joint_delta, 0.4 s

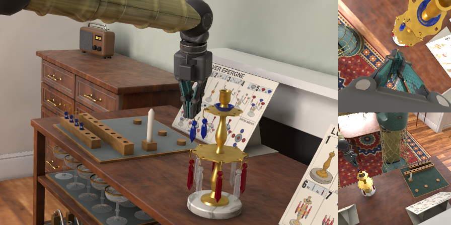R joints 153 87 19 107 95 71 -19, 618 -599 306, 15 13 -98, 59 -81 -1, 2. Torso joints 847. Base. Camera -111 -1728 657, 49 83 -26, 87 -49 7

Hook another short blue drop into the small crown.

R450458507439582380409498 B500500500
